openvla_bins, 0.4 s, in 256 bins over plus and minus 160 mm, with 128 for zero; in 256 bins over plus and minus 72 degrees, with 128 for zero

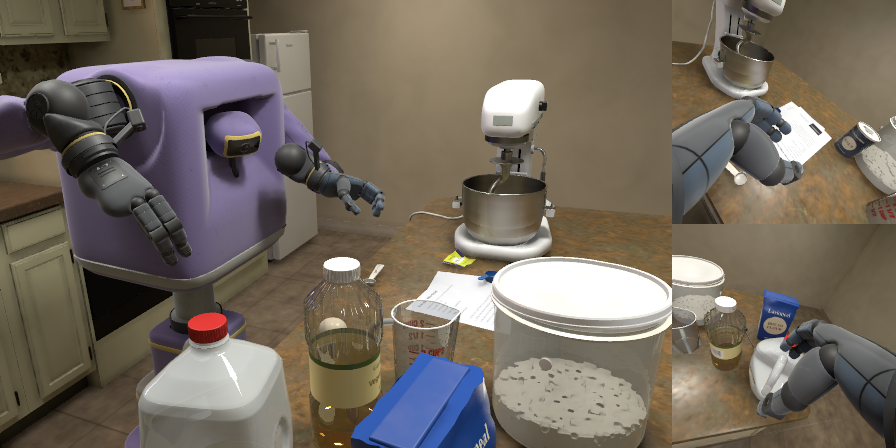R -214 21 715, 31 83 47, 57 23 -79, 70, tips 17 -3 105, 26 83 107, 7 83 107. L 63 -32 1197, 42 70 -58, -83 4 -55, 39, tips 16 -13 105, 26 -68 106, 7 -68 106. Camera 1451, -3 -95 -32

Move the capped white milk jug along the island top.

126 127 130 129 128 127 216 128 128 128 128 128 128 128 128 128 128 128 128 128 128 128 123 128 128 128 128 128 128 128 128 128
